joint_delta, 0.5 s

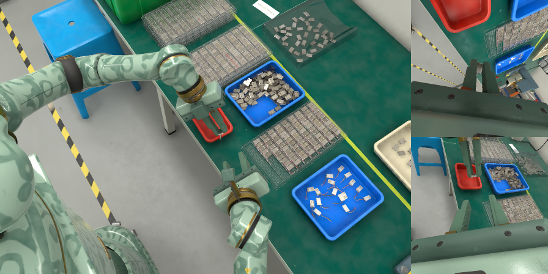R joints 43 30 -44 119 -148 66 -56, 510 -10 139, 43 75 -51, 85 -15 50, 34. L joints 53 33 -41 105 -139 91 81, 540 93 110, 22 -59 -78, 81 -34 48, 11. Torso joints 241. Camera 285 -210 915, 24 34 -91, 83 -55 1

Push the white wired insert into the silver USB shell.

R480618593570629515458504 L618517396412545576277491
